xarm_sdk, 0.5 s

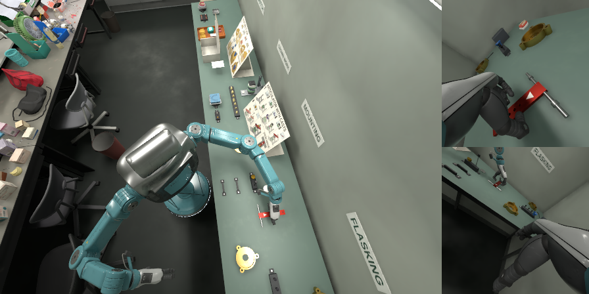R 417 -362 169, 0 0 -100, 82 57 0, 96, tips 15 -12 123, 21 106 124, 4 106 125. L 681 201 14, 0 0 -100, -73 68 0, 25, tips 16 -19 106, 16 -74 107, 6 -44 74. Base. Camera 568 -57 1168, -31 32 -90, 77 64 -3
right.set_servo_cartesian([417.5, -362.1, 168.7, 180.0, -0.1, 124.4])
right.set_gripper_position(850)
right.move_thumb(15.1, -12.0, 123.1)
right.move_index(21.2, 105.7, 124.2)
right.move_middle(4.1, 106.3, 125.3)
left.set_servo_cartesian([681.0, 200.7, 14.3, -179.8, 0.1, -132.8])
left.set_gripper_position(224)
left.move_thumb(15.9, -18.8, 106.1)
left.move_index(16.4, -74.4, 107.2)
left.move_middle(6.3, -43.8, 74.0)
base.move(0.0, 0.0, 0.0)

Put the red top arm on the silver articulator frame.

right.move_thumb(15.0, -12.0, 123.1)
right.move_index(21.2, 105.6, 124.3)
left.set_servo_cartesian([681.0, 200.7, 0.5, -179.8, 0.1, -132.8])
left.set_gripper_position(221)
left.move_thumb(16.3, -19.5, 106.4)
left.move_index(16.2, -74.5, 107.3)
left.move_middle(6.2, -43.8, 74.0)
base.move(-0.1, 0.1, 0.0)
